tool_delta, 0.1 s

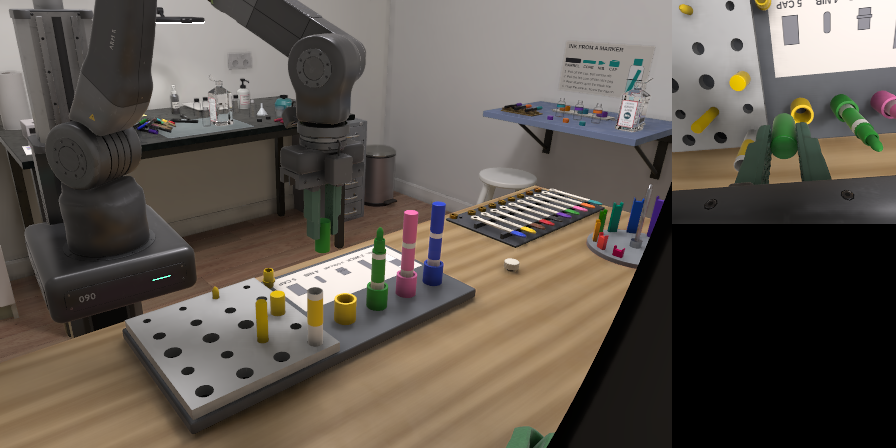R -16 296 694, -1 100 0, 79 1 62, 21. Camera 464, 0 39 92, 100 -1 0

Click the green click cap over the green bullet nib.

R487548475499500500490
